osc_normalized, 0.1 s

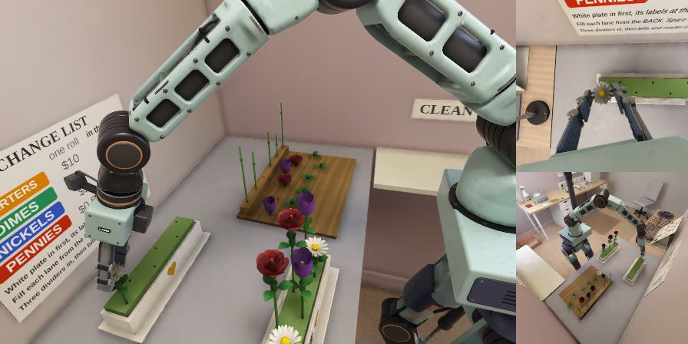R 670 263 172, 36 11 -92, 28 -96 0, 46. Base. Camera 252 527 615, 32 -78 -54, -94 -33 -8

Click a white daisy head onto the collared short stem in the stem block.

[0.001, 0.004, -0.009, 0.000, 0.000, 0.000, 0.67, 0.000, 0.000, 0.000]
